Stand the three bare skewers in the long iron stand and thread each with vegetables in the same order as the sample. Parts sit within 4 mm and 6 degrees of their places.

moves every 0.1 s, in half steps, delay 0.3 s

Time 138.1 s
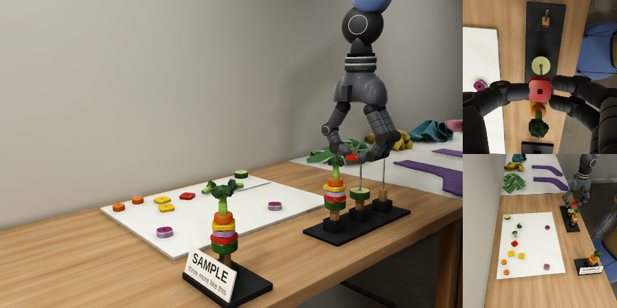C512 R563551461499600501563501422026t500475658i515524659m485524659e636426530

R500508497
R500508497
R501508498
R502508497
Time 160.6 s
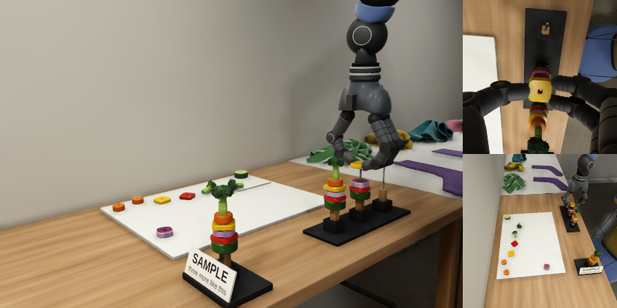C512 R566556463499600501563501422026t500475658i515524659m485524660e638430532

R501510498t500507497i500494498m500493497
Rt500500499i500499500m500499500
Rt500498500i500501500m500501500
R501498496t500497500i500503500m500503500
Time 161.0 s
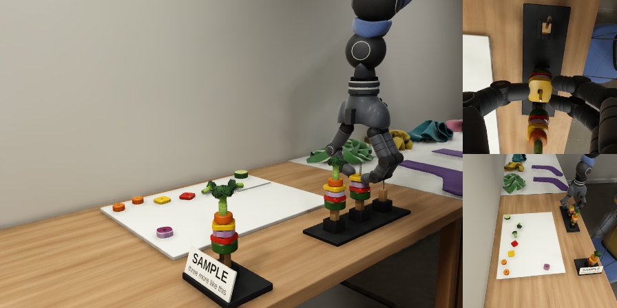C512 R566563463500600501563501422026t500475658i515524659m485524660e635434533

Rt500497500i500504500m500504500
Rt500493501i500507500m500507500
Rt500494500
Rt500496500
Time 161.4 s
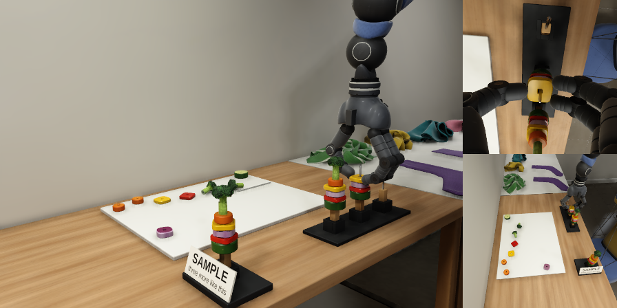C512 R566563463499600501563501422031t500472658i515526660m485526660e635434533

Rt500499500m500501500
hold
hold
hold
R500486497
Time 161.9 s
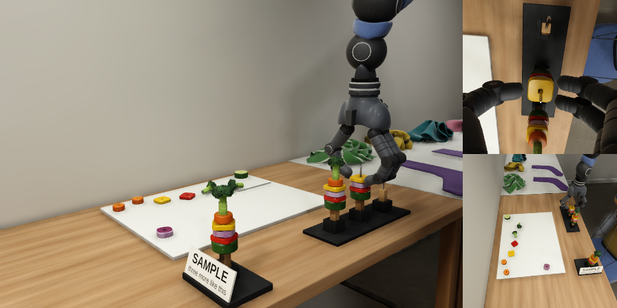C512 R566563463499600501563501422043t500466659i515532660m485532660e635434533

R500472497
R500450497
R497432498t500505500i500496500m500496500e532468492
R474424500i500495500m500495500e520460485
R447426506t500502500i500499500m500499500e498464480
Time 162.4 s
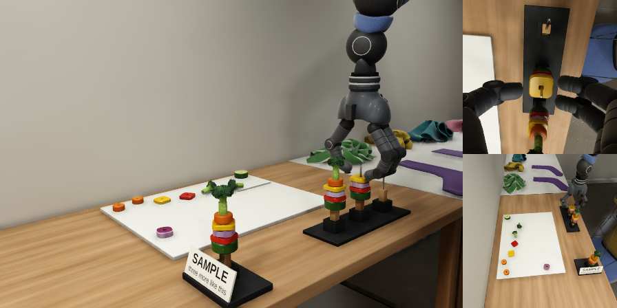C512 R566559463499600501563501422043t500466659i515532660m485532660e636433533

R420444511t500503498i500499499m500498499e472474481
R405466514498500499500t500501500i500498500m500499500e451486482
R400486518t500502499i500497499m500497499e438496482
R398494516t500506498i500493498m500493498e434500481
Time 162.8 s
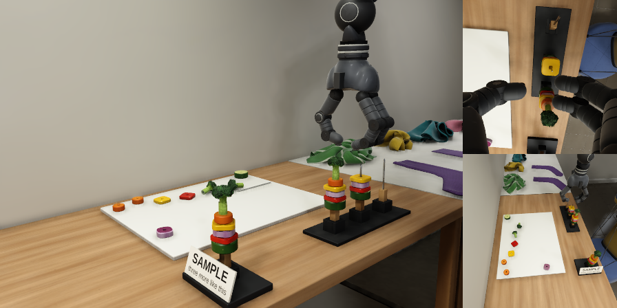C512 R557543464499600501563502422036t500470659i515529660m485529660e639424529

R398500516t500499500i500501500m500500501e429506480
R399506515t500502500i500498500m500498500e428510479
R399512515502498501500t500497502i500502502m500503502e428514479
R398516516i500501501e426518477
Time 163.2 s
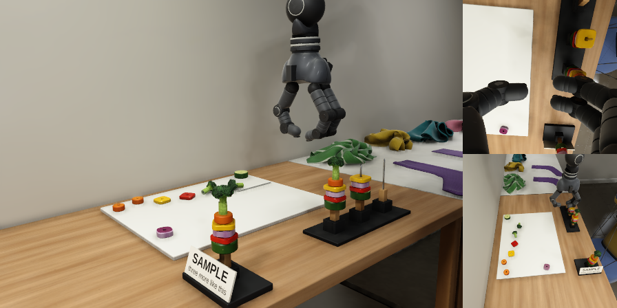C512 R535541469501600500563500422028t500474657i515525658m485525659e625421524

R398518516499500502500e426518475
R398520516m500501500
R401522516
R401524516
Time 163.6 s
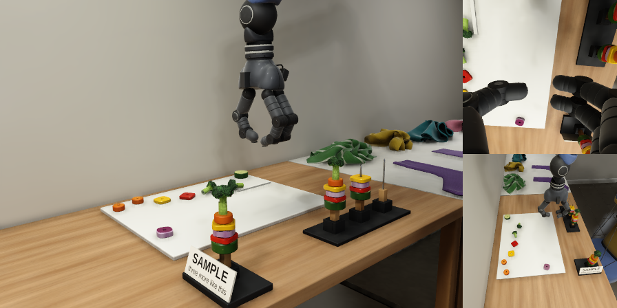C512 R512544473501600499563499423032t500472659i515526660m485526660e608423518

R401526516e424530463
R401526516e423530459
R402528514502502501500e422536457
R402530517502504501500e420542453
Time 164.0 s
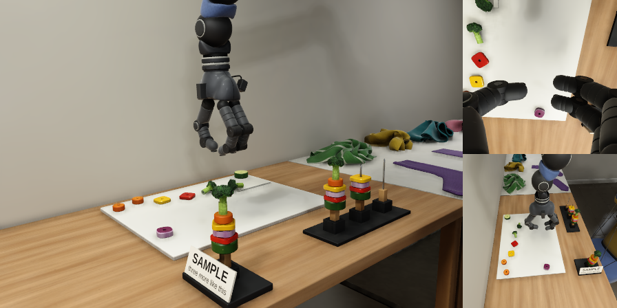C512 R489549477501600498563498423033t500471659i515527660m485527660e591428511

R402532517500504503500e420548450
R404534516500504503500
R404536516502506501500
R404536516502508501500
